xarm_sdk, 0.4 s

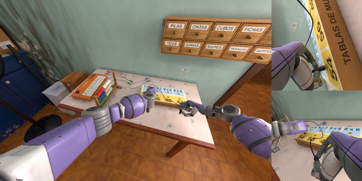R 496 -239 99, -17 74 -65, 98 22 0, 2, tips 17 34 107, 19 57 109, 7 46 62, -10 44 55. L 685 -30 80, 72 49 -49, -55 83 2, 2, tips 17 -33 107, 18 -57 108, 7 -45 63, -10 -43 56. Base. Camera 153 8 593, 72 7 -69, 9 -100 0
right.set_servo_cartesian([495.9, -239.5, 99.3, 179.9, -49.4, 102.7])
right.set_gripper_position(16)
right.move_thumb(17.1, 34.3, 106.6)
right.move_index(18.5, 56.5, 108.5)
right.move_middle(6.8, 45.6, 62.0)
right.move_ring(-10.1, 44.0, 55.4)
left.set_servo_cartesian([684.7, -30.4, 80.2, 177.2, 60.9, -149.0])
left.set_gripper_position(22)
left.move_thumb(16.8, -33.2, 107.1)
left.move_index(18.5, -56.7, 108.5)
left.move_middle(6.5, -44.7, 62.5)
left.move_ring(-9.8, -43.2, 55.7)
base.move(0.0, 0.0, 0.0)

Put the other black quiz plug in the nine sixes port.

right.set_servo_cartesian([496.0, -239.4, 99.3, 179.9, -49.4, 102.7])
right.set_gripper_position(5)
right.move_thumb(18.8, 46.6, 99.1)
right.move_index(20.5, 45.5, 102.5)
right.move_middle(6.8, 45.6, 62.1)
right.move_ring(-10.0, 43.9, 55.5)
left.set_servo_cartesian([682.3, -30.0, 82.9, 184.9, 33.2, -138.2])
left.set_gripper_position(93)
left.move_thumb(17.3, -29.6, 106.0)
left.move_index(17.5, -65.0, 107.5)
left.move_middle(6.5, -43.7, 68.5)
left.move_ring(-9.8, -42.1, 60.7)
base.move(0.1, 0.0, 0.0)
